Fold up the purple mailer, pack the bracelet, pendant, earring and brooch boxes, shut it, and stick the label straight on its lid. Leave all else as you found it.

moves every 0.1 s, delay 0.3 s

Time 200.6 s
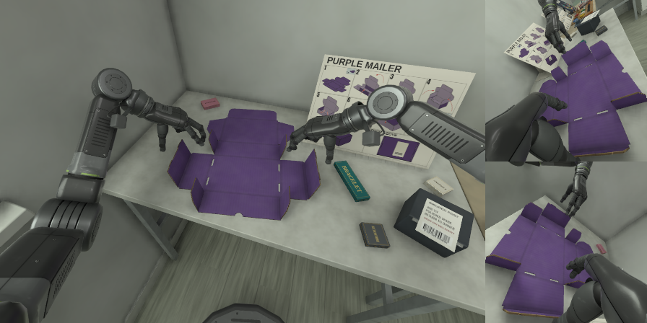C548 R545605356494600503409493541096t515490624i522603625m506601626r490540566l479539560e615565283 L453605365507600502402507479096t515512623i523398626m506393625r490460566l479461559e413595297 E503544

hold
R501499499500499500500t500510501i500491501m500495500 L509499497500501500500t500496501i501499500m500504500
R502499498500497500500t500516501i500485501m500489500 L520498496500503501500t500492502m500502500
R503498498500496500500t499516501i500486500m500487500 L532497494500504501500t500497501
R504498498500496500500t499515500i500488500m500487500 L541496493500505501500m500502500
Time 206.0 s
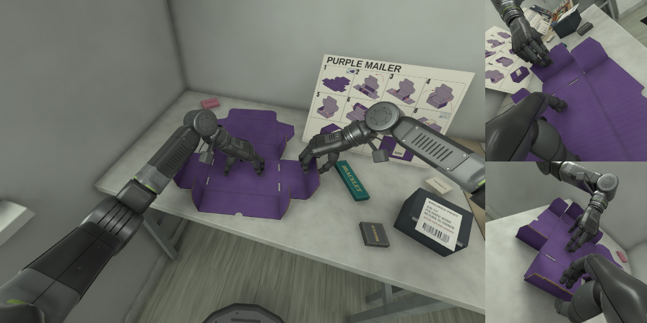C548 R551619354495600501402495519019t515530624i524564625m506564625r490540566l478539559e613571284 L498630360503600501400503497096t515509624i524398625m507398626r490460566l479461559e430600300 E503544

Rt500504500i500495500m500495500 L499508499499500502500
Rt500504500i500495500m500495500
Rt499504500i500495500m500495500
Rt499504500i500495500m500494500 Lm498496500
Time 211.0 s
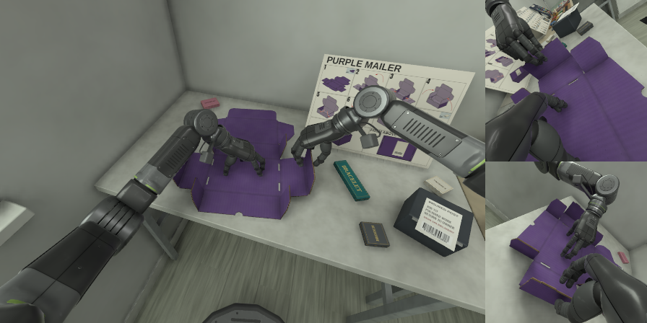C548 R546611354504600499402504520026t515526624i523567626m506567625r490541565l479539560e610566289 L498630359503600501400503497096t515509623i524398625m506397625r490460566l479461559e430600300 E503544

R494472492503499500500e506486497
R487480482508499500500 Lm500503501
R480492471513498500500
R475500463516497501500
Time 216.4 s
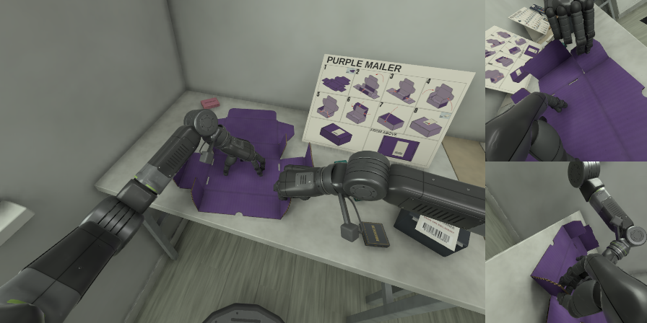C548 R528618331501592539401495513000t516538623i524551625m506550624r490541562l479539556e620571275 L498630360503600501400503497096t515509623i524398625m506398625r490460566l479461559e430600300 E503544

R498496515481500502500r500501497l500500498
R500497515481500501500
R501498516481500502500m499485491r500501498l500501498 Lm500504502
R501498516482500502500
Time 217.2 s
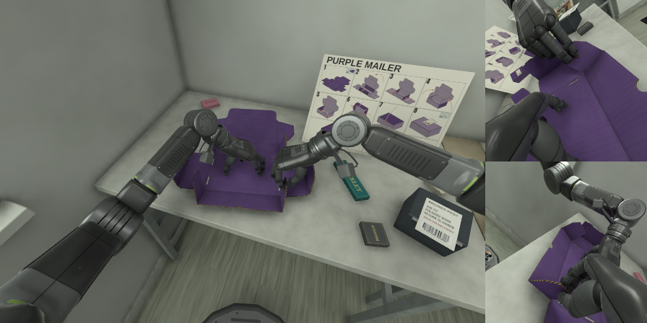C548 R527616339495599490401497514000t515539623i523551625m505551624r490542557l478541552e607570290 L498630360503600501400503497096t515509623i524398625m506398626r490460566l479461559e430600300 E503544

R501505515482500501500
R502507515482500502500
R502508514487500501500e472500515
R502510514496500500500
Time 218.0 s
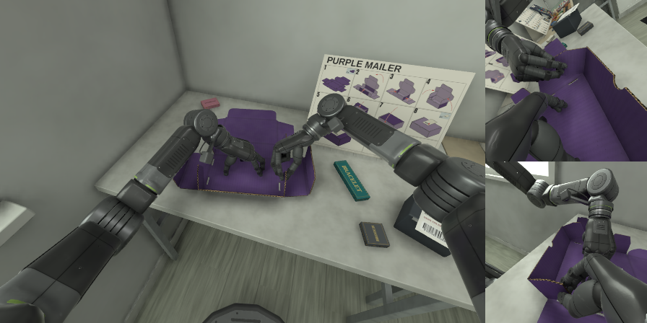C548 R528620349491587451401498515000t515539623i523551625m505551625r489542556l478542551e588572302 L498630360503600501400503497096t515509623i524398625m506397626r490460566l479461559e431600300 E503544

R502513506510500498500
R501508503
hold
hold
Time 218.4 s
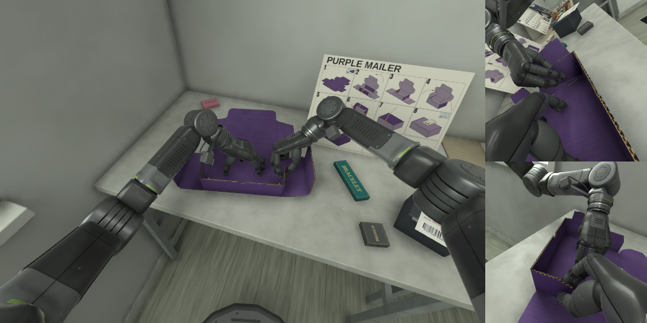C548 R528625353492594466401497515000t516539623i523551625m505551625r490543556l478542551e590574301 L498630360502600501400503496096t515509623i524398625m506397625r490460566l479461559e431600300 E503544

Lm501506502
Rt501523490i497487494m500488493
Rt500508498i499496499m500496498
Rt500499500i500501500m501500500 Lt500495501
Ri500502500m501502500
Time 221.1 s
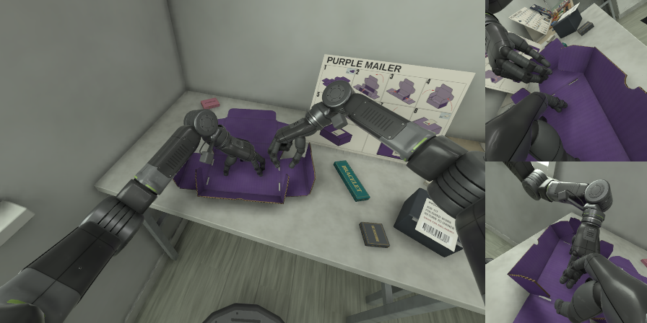C548 R529610356493596471401498515025t515527625i523567625m506567625r490540566l478539559e592566301 L498630360503600501400503496096t515509623i524398625m506398625r490460566l479461559e430600300 E503544

R506491542516500498500
R506493542516500498500
R506495537515500498500
R504501526512500499500 Lt498495501
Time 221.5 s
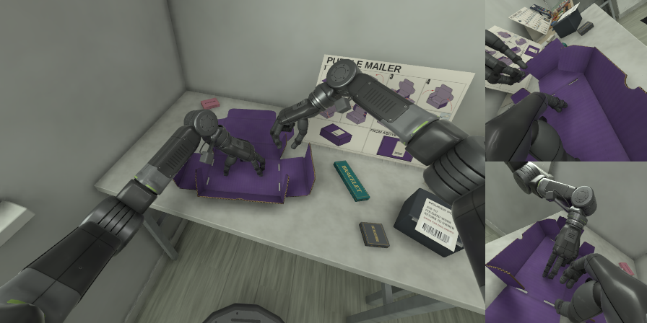C548 R531604371495599490401497515025t515527625i523567625m506567625r490540566l478539559e587562305 L498630360503600501400503496096t515509623i524398625m506398625r490460566l479461559e430600300 E503544

R502506515507500499500
R501506507
hold
R500500500501500500500
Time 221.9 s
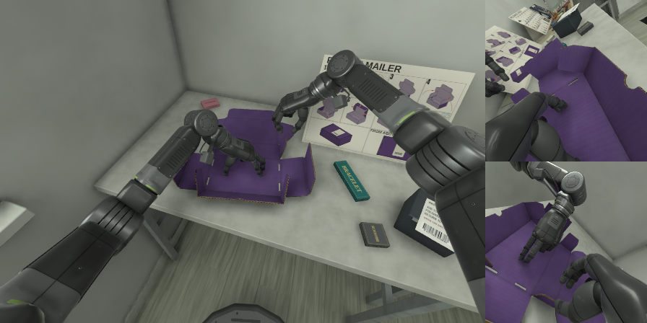C548 R533605383497600506401496514025t515527625i523567625m506567625r490540566l478539559e581561307 L498630359503600501400503496096t515509623i524398625m506398625r490460566l479461559e431600300 E503544

hold
hold
R499505499
R499511499
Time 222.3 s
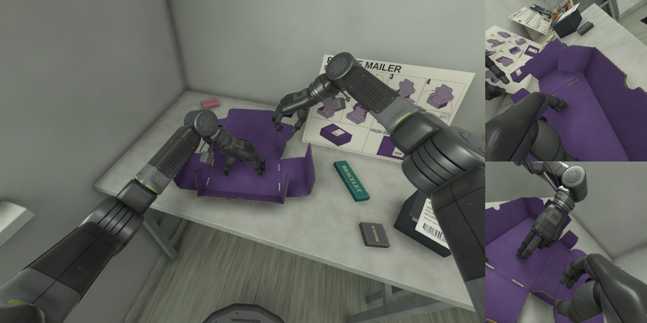C548 R533605384497600507401496514025t515527625i523567625m506567625r490540566l478539559e581561307 L498630359503600501400503496096t515509623i524398625m506398625r490460566l479461559e430600300 E503544

R499515499e499504500
R500515500
R500515500
R499515499
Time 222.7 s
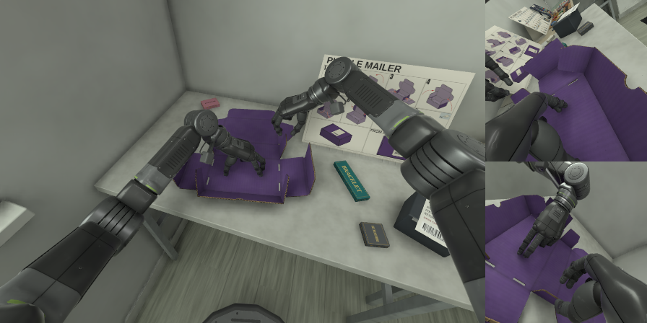C548 R533610384497600507401496514025t515527625i523567625m506567625r490540566l478539559e580563307 L498630359503600501400503496096t515509623i524398625m506398625r490460566l479461559e430600300 E503544

R499515499
R500514499
R500508500
hold
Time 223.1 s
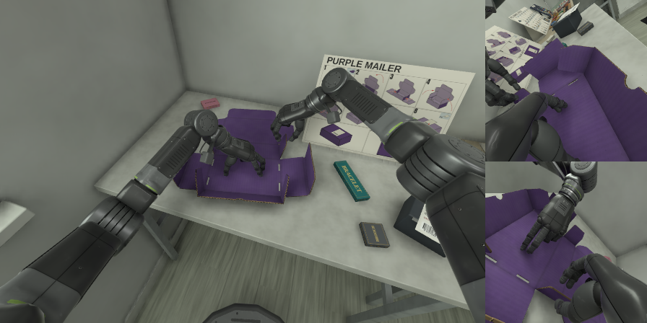C548 R533616384497600507401496514025t515527625i523567625m506567625r490540566l478539559e580566307 L498630359503600501400503496096t515509623i524398625m506398625r490460566l479461559e430600300 E503544

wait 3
R500499499
R500499498
Lm501505501
hold
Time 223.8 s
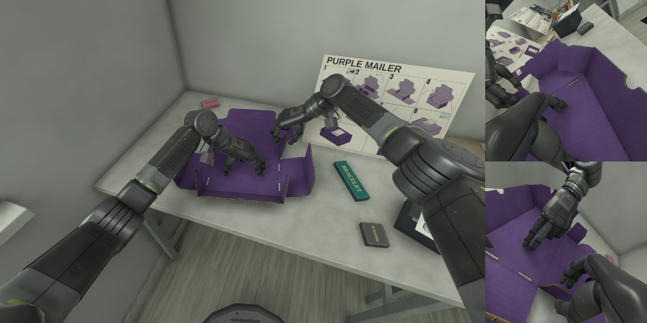C548 R533618384497600507401496514025t515527625i523567625m506567625r490540566l478539559e579567307 L498630359503600501400503496096t515509623i524398625m506398625r490460566l479461559e430600300 E503544

hold
Rt500506500i500495500m501496500
hold
Rt500506500i500495500m500495500
Rt500505500i500495500m500495500
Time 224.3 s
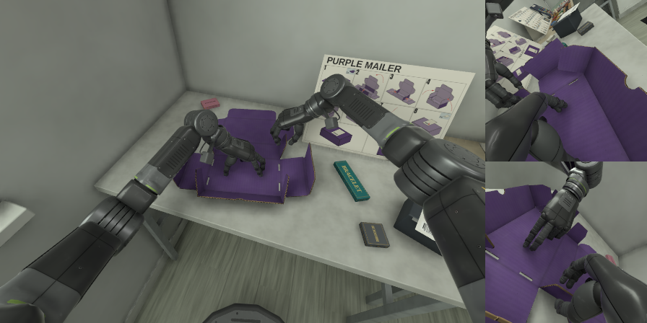C548 R533618384497600507401496514025t515527625i523567625m506567625r490540566l478539559e580567307 L498630359503600501400503496096t515509623i524398625m506398625r490460566l479461559e430600300 E503544

Rt500505500i500495500m500495500
Rt500505500i500495500m500495500
Rt500505500i500495500m500495500
Rt500505500i500495500m500495500
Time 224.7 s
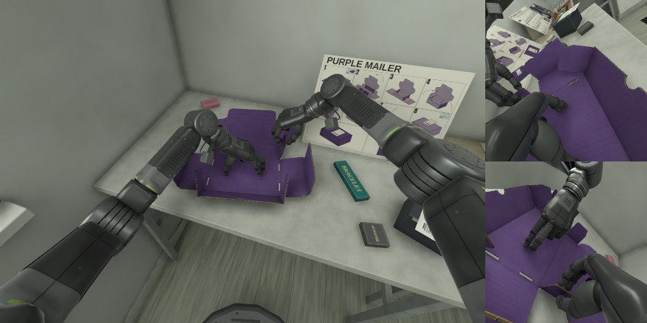C548 R533618384497600507401496514010t515534625i523560625m506560625r490540566l478539559e580567307 L498630359503600501400503496096t515509623i524398625m506398625r490460566l479461559e430600300 E503544

Rt500505500i500494500m500495500
Rt500508497i500497498m499497498
Rt502522491i498492496m499492495r500500498l501501498
Rt504533482i496486492m499487491r500500497
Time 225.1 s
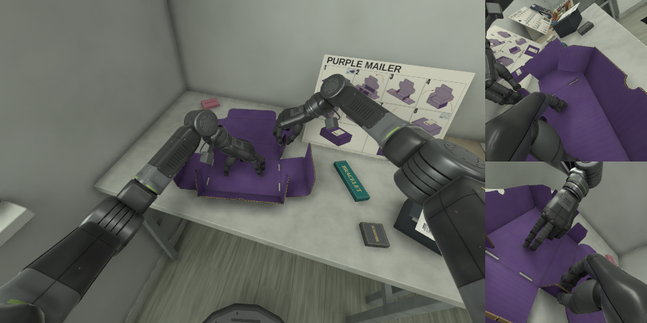C548 R533618384497600507401496514001t515539625i524554626m507555626r490540566l478539559e580567307 L498630360503600501400503496096t515509623i524398625m506398625r490460566l479461559e430600300 E503544

R498498498504500499500t505534481i496484492m499484491r500500497l501500497
R496497493511500498500i496483492r500500497l500500498
R496495488516500498500t504533482r500500497l500500498
R496495486518500499500t506532483m500483491r500500497l500500498
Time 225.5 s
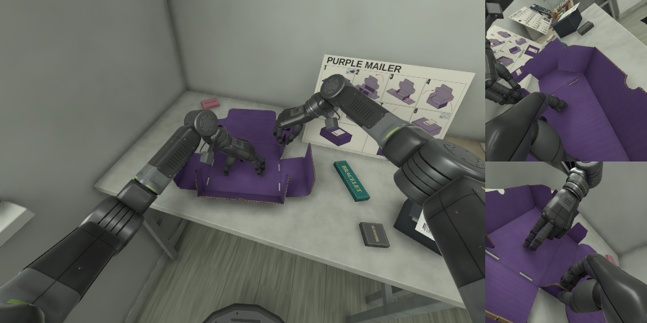C548 R533618384497600508401496514000t515542624i523554625m509554625r490540564l479540557e581567306 L498630359503600501400503496096t515509623i524398625m507398625r490460566l479461559e430600300 E503544

R496495487518500499500i503482492r500500497l501501498e533502481
R496496487519500498500e530500481
R497497486519500498500i503482492r500501497l500501498e526501482
R497498485519500498500e523502482 Lm499505502
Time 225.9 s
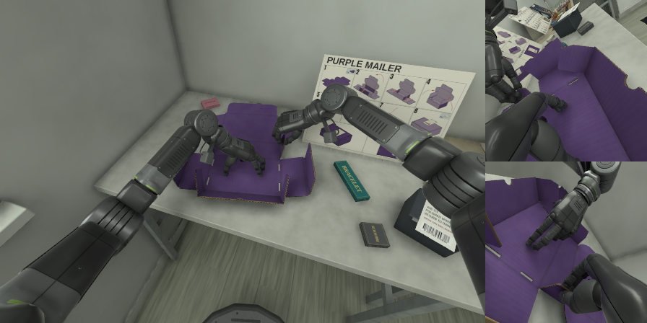C548 R532618380500596530401496513000t513542624i517554625m504554625r490540560l479540555e596569298 L498630359503600501400503496096t515509623i524398625m507398625r490460566l479461559e430600300 E503544

R497499485518500499500
R497501486518499498500t505533483i499483493m500483490r499501499l500501499 Lm498505502
R497503486518499498500 Lm497505501
R497505485517500498500
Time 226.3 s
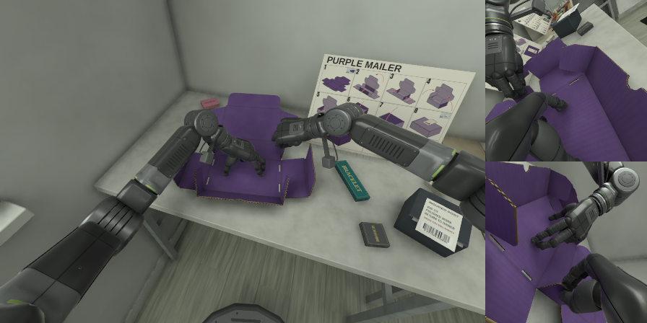C548 R531617376503584554401496512000t514542624i521553625m505554625r490541557l479541552e606570291 L498630359503600501400503497096t515509623i524398625m508398625r490460566l479461559e430600300 E503544

R497507484512500499500i494486493m499484490r500502499l500500499
R498508484503500499500
R498510485496500500500
R498512486493500500500i496484492 Lm497506501
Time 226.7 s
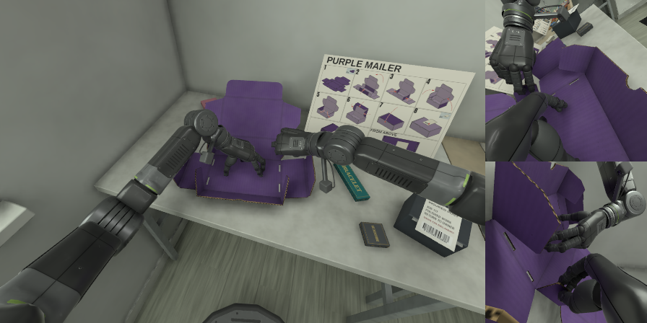C548 R530617371504568573401495510000t515541624i527552625m506553625r490542556l478542551e611576284 L498630359503600501400503497096t515509623i524398625m507398625r490460566l479461559e430600300 E503544

R498514486492500500500
R498516487491500500500
R499518488490500500500t509533482
R499519490491500500500 Lt500495501
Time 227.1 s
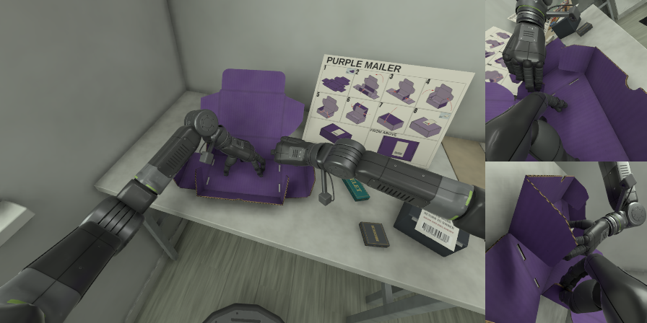C548 R530620366503570571401494510000t512542624i521553625m507553624r490543556l478542551e612577283 L498630359503600501400503497096t514509623i524398625m507398625r490460566l479461559e430600300 E503544

R500517493493500500500
hold
R501508500496501499500 Lm498505502
R501507501497501499500
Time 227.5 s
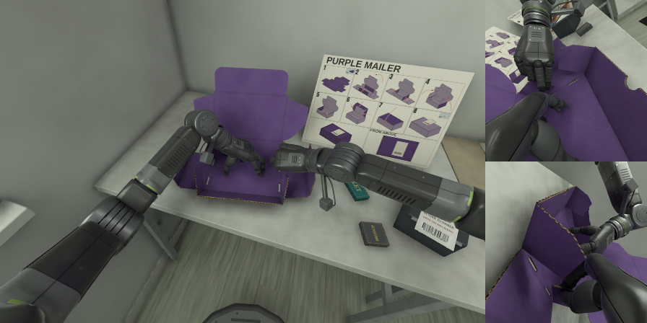C548 R529624362502576565401494510000t511542624i519553625m507553624r490543556l478542551e612577283 L498630359503600501400503497096t514509623i524398625m506398625r490460566l479461559e431600301 E503544

Rt511533482i500483492 Lt501495501
hold
R501506501t510534482i498485493 Lm499505501
Ri493488495
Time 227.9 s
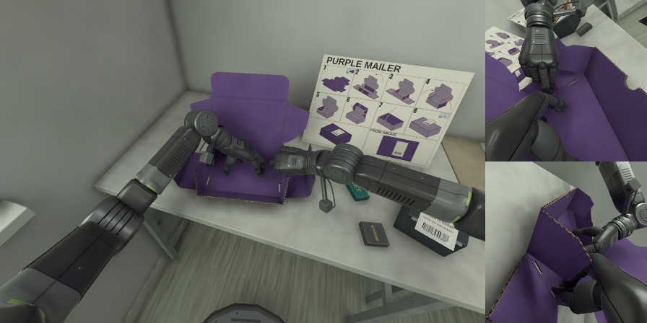C548 R529625361502578563401494511000t511542624i520553625m507553624r490543556l478542551e612577283 L498630360503600501400503497096t514509623i524398625m506398626r490460566l479461559e431600301 E503544

hold
Rt510535481i495486493 L498505500
L498501500t501496501
L498496500
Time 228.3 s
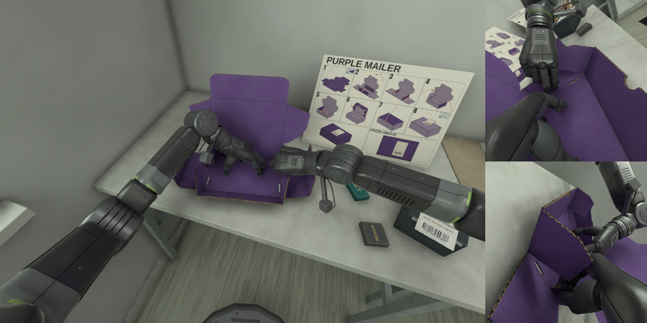C548 R529626361502578563401494511000t512541624i524553625m507553624r490543556l478542551e612577283 L498630360503600501400503497096t514509623i524398625m506398626r490460566l479461559e430600301 E503544

L498491500
L499490500t501501501m500501500
Rt512534482i496485493 Lt500503500m501497499
Lt500503500m501496499
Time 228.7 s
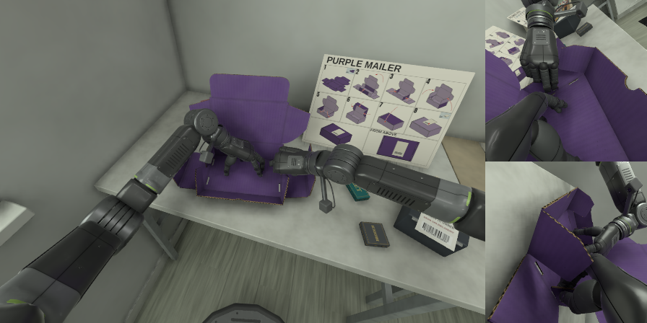C548 R529626360502578562401494511000t512541624i523553625m507553624r490543556l478542551e612577282 L498629359502600500400502497090t515505624i524398625m505402626r490460566l479461559e430599300 E503544

Lm501497499
Ri502483492
hold
hold
